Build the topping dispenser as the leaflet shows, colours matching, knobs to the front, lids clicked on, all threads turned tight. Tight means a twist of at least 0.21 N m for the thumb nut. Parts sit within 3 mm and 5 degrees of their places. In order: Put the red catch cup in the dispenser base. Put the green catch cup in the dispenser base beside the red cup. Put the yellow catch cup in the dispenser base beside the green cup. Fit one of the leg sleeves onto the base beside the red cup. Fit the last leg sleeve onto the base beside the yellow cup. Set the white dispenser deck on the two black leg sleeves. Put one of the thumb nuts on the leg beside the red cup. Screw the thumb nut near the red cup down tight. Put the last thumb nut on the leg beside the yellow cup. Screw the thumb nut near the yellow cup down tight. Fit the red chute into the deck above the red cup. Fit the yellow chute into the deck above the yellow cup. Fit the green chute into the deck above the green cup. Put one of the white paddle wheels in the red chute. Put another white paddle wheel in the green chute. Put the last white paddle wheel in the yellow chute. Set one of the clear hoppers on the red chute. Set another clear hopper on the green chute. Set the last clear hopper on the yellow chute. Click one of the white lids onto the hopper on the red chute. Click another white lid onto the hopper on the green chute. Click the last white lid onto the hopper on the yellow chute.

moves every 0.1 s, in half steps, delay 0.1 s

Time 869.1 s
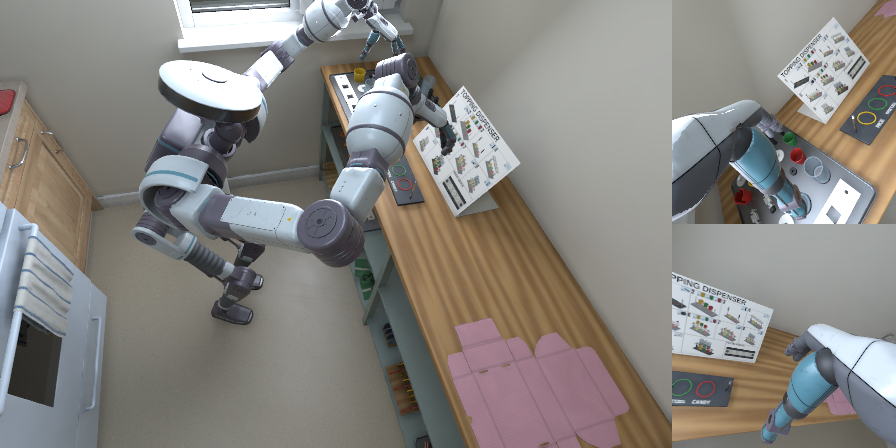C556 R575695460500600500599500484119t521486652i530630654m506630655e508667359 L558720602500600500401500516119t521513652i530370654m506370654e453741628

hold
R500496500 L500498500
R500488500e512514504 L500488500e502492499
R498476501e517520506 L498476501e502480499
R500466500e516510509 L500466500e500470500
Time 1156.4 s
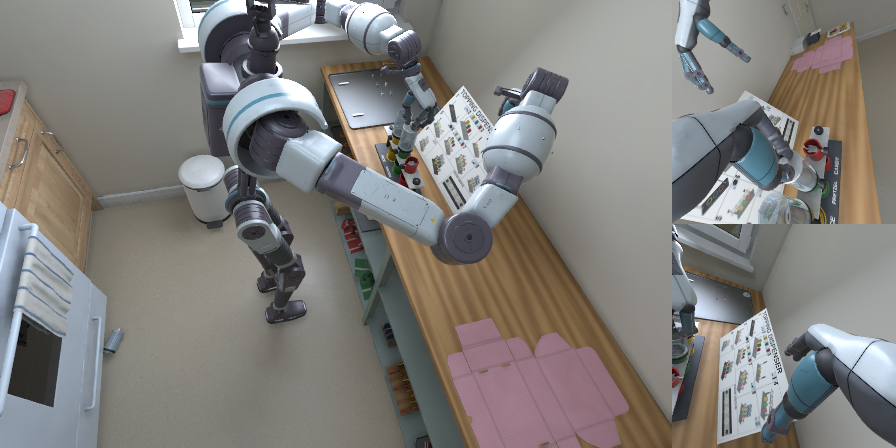C556 R642695483500600500534500594119t521486652i530630654m506630655e582682368 L582723513498600498423500563012t521466653i530435656m506431654e494681622

Lt500511501i500470496m500485501
Lt500514501i500476499m500484501
Lt500509500i500492501m500485500
Lt500503500i500503503m500488500
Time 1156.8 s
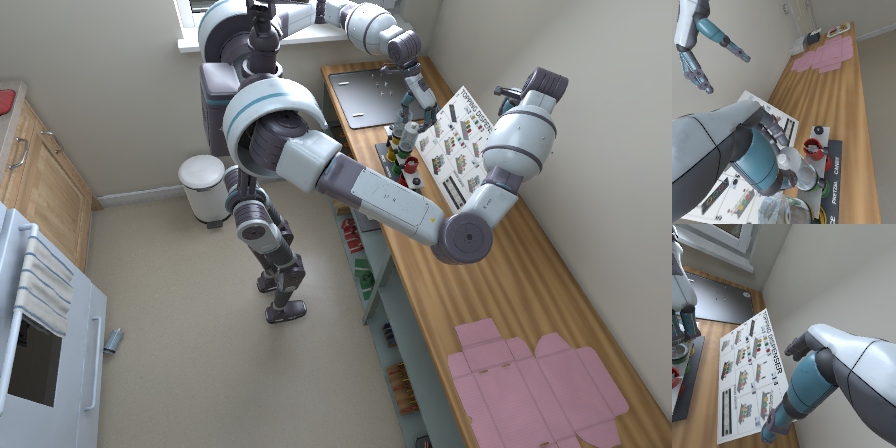C556 R642695483500600500534500594119t521486652i530630654m506630655e582682368 L582723513498600497423500563047t521478653i530406652m506415654e494681622

Lt500498500m500492500
Lt500496500
Lt500496500m500503500
Lt500497500m500506500
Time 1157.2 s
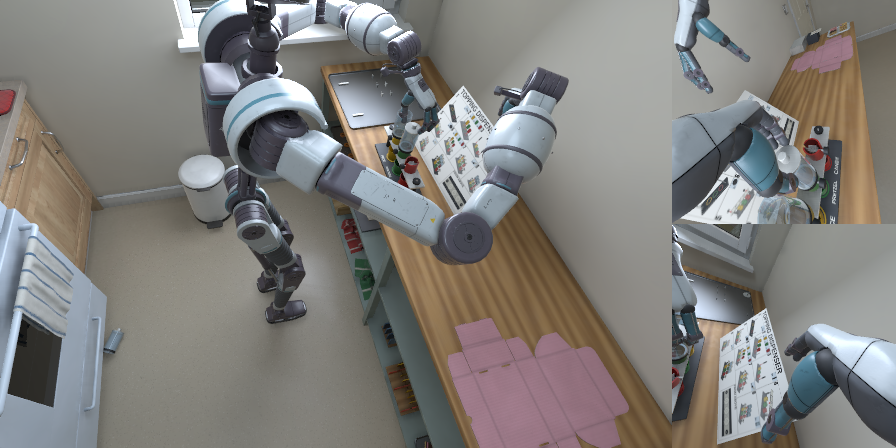C556 R642695483500600500534500594119t521486652i530630654m506630655e582682368 L582724513498600497423500563054t521480653i530408655m506403654e494681622

Lt500497500
Lt500497500
Lt500498500
hold
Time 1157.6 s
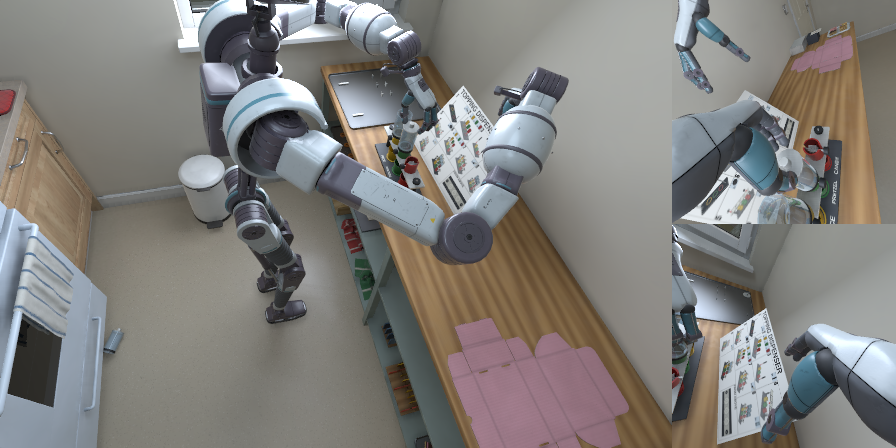C556 R642695483500600500534500594119t521486652i530630654m506630655e582682368 L582723513498600497423500563047t522476653i530409655m506408654e494681622

hold
L500498500
L500488500
L500474500
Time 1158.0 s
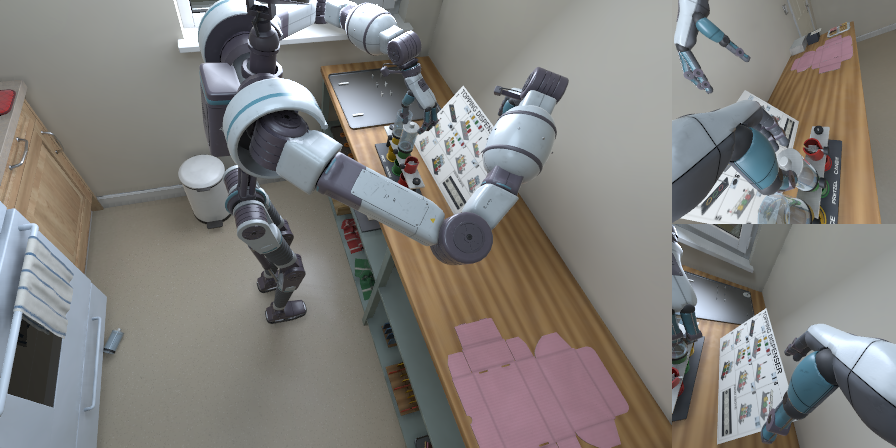C556 R642695483500600500534500594119t521486652i530630654m506630655e582682368 L582723513498600497423500563047t522476653i530409655m506409654e494681622

L500460500
L500450500
L499432498502500499500e511460500
L499418498e513452499
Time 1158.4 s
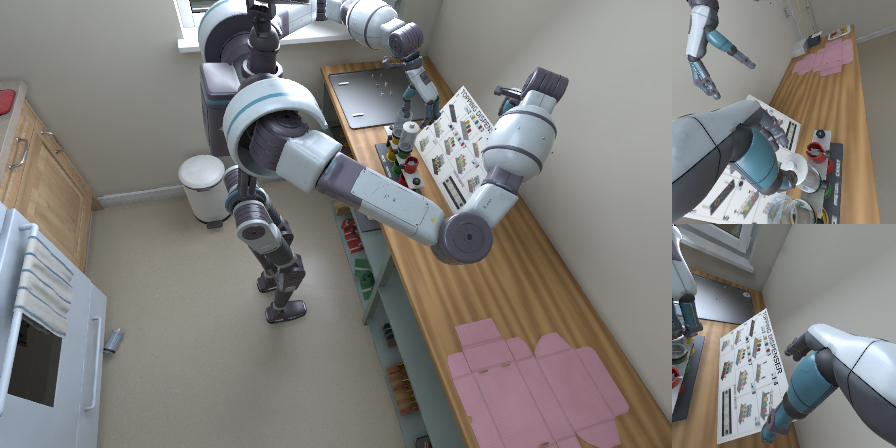C556 R642695483500600500534500594119t521486652i530630654m506630655e582682368 L582716513498600497423500563047t522476653i530409655m506409654e495677622

L501410497502500499500e514450499
L500416500502500499500
L500434500502500499500
L502452499502500499500
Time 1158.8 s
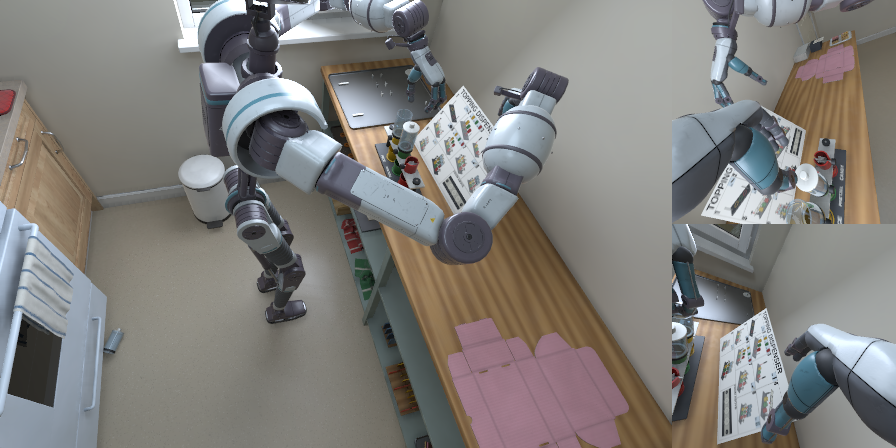C556 R642695483500600500534500594119t521486652i530630654m506630655e582682368 L582698513499600499423500563047t522476653i530409655m506409654e497668622

L500478500
L500492500
hold
hold
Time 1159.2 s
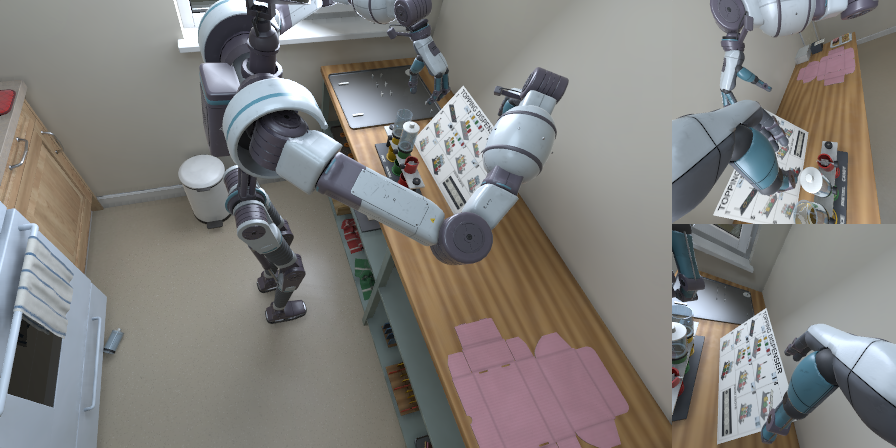C556 R642695483500600500534500594119t521486652i530630654m506630655e582682368 L582692513500600500423500563047t522476653i530409655m506409654e499664622

hold
B500500497
B500500491
B500500483
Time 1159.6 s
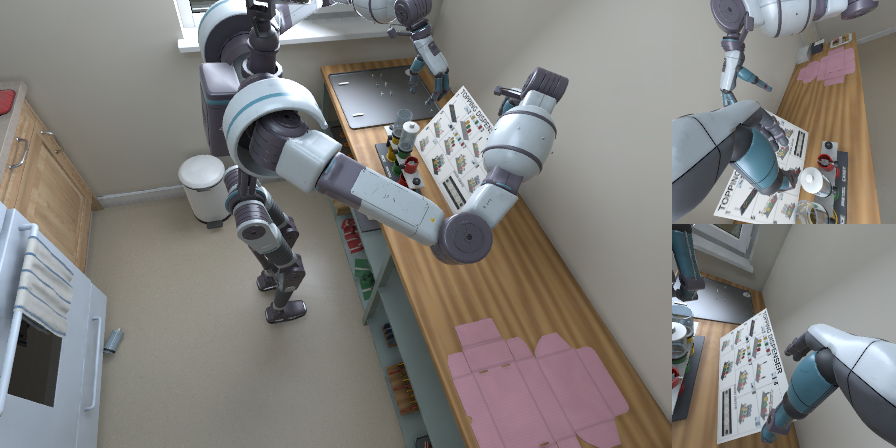C556 R642695483500600500534500594119t521486652i530630654m506630655e582682367 L582691513500600500423500564047t522476653i530409655m506409654e499664622

B500500476
B500500470
B500500464
B500500458
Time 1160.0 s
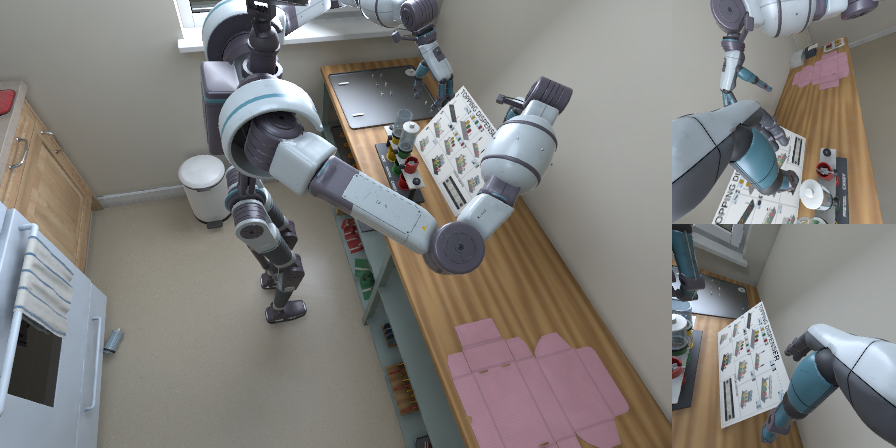C556 R643695470500600500540500592119t521486652i530630654m506630655e575682359 L585691505500600500427500568047t522476653i530409655m506409654e509664618

B500500452
B500500446
B500500441
B500500436
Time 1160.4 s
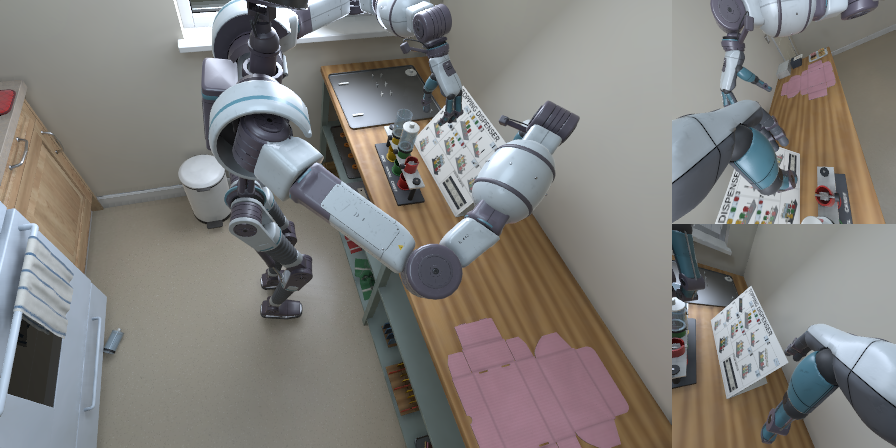C556 R642695444500600500552500585119t521486652i530630654m506630655e559682344 L589691486500600500437500578047t522476653i530409655m506409654e530664610

B500500432
B500500427
B500500424
B500500421
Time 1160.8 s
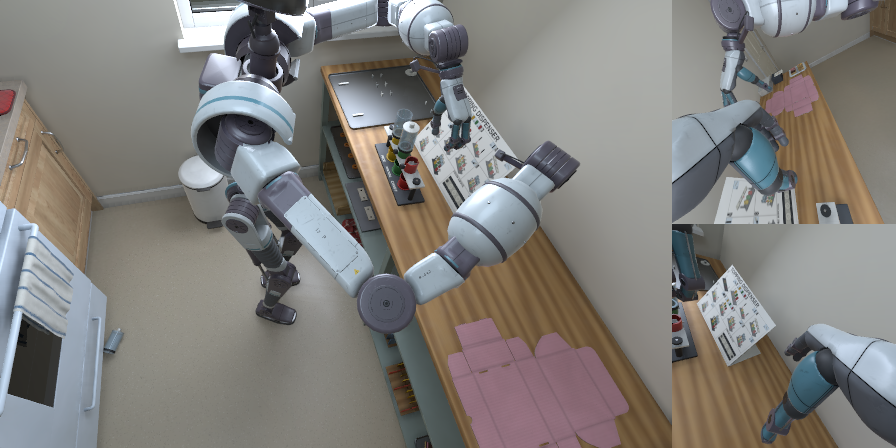C556 R634695408500600500568500573119t521486652i530630654m506630655e532682325 L590691459499600500454500589047t522476653i530409655m506409654e557664592

B500500418
B500500416
B500500415
B500500414
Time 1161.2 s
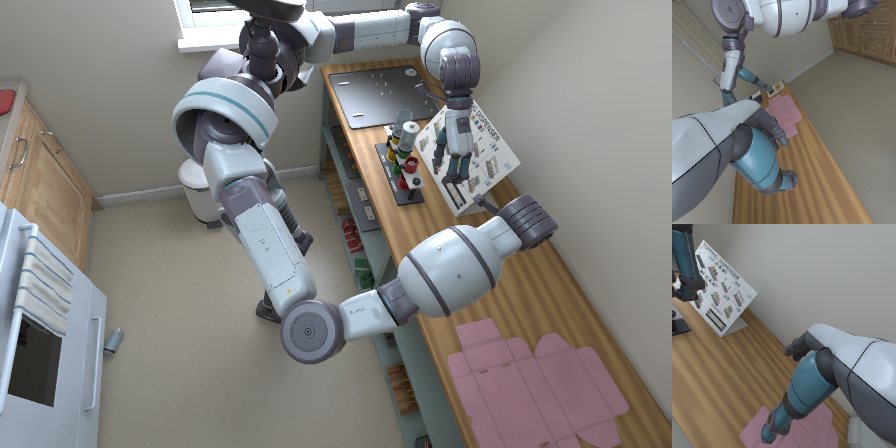C556 R614695367500600500584500554119t521486652i530630654m506630655e496682311 L585691427499600500477500597047t522476653i530409655m506409654e584664564

B500500413
B500500413
B500500414
B500500416
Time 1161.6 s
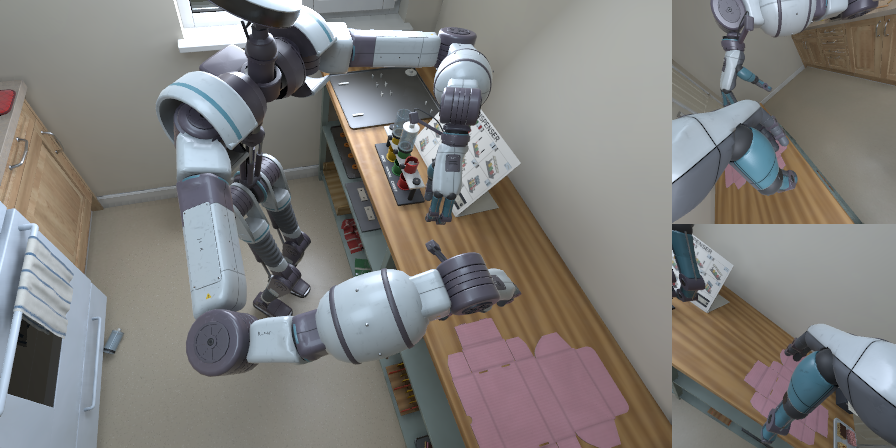C556 R583695329500600500595500531119t521486652i530630654m506630655e455682306 L570691395500600500502500600047t522476653i530409655m506409654e604664528

B500500417
B500500419
B500500422
B500500426
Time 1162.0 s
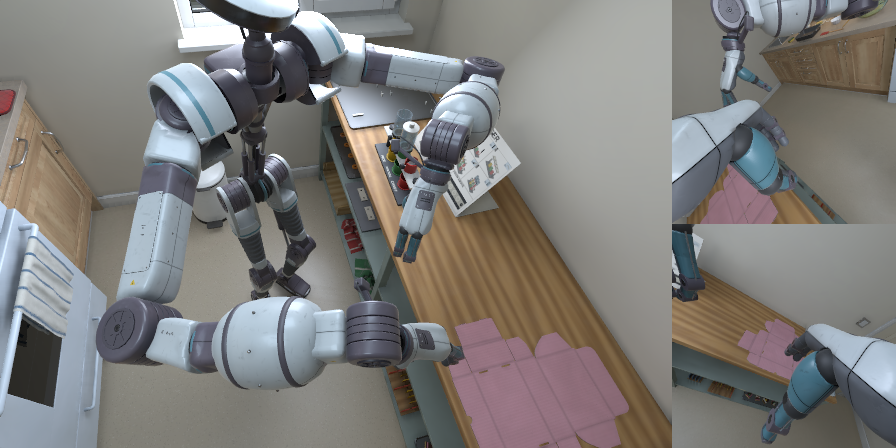C556 R546695302500600500600500507119t521486652i530630654m506630655e416682311 L549691369500600501527500596047t522476653i530409655m506409654e615664490

B500500429
B500500433
B500500438
B500500444
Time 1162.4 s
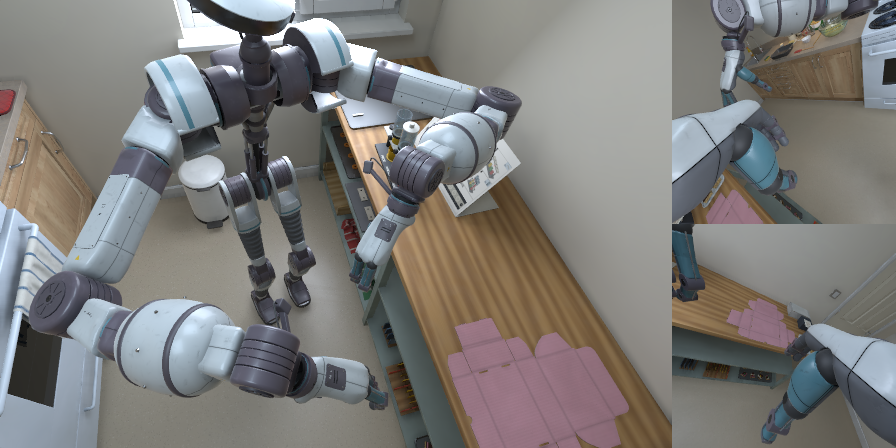C556 R509695287500600500599500486119t521486652i530630654m506630655e383682323 L526691352500600501547500588047t522476653i530409655m506409654e616664455

B500500449
B500500454
B500500460
B500500467
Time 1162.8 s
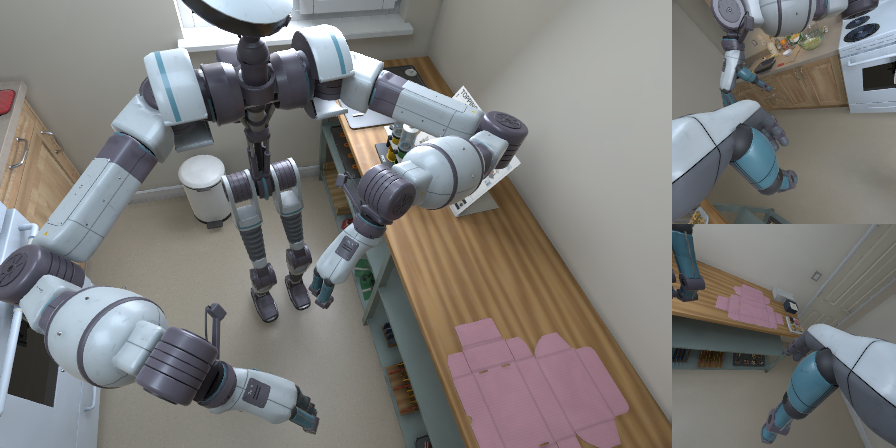C556 R480695281500600500596500470119t521486652i530630654m506630655e362682336 L507691342500600501560500580047t522476653i530409655m506409654e612664431

B500500474
B500500480
B500500487
B500500493
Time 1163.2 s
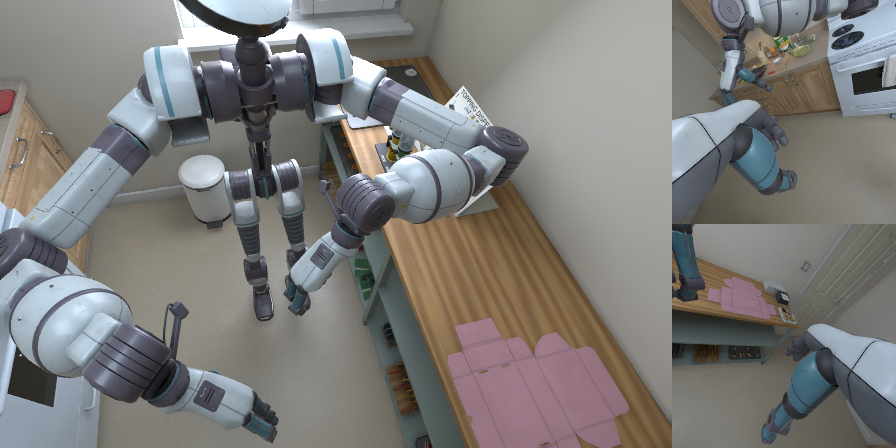C556 R464695279500600500593500463119t521486652i530630654m506630655e351682344 L497691339500600500566500575047t522476653i530409655m506409654e609664418

hold
hold
Rt500501500i500499500m500499500 L513500489500502500500
Rt500504501i500496501m500496500 L528502474500506500500
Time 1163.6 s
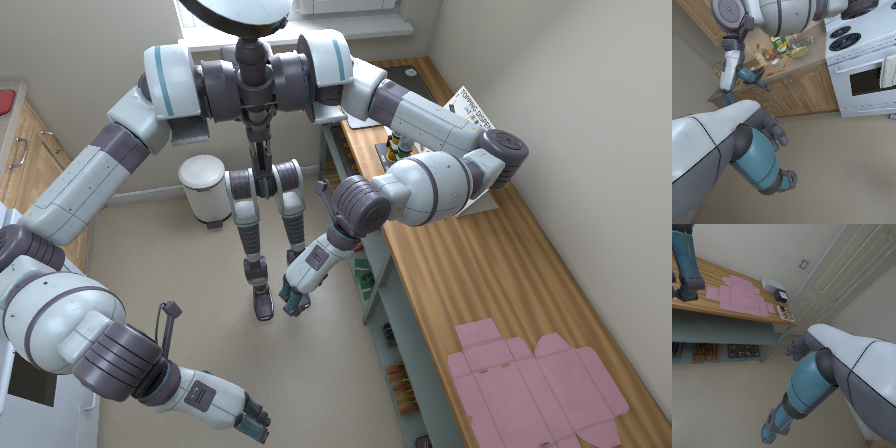C556 R462695279500600500592500461119t521486652i530630654m506630655e350682345 L495691338500600500567500574047t522476653i530409655m506409654e608664416

Rt500507501i500493501m500492500 L551504454500510500500
Rt500509501i500491501m500490500 L567504440500512500500
Rt500510500i500490500m500489500 L575504434500514500500
Rt500510500i500490500m500489500 L576506432500516500500
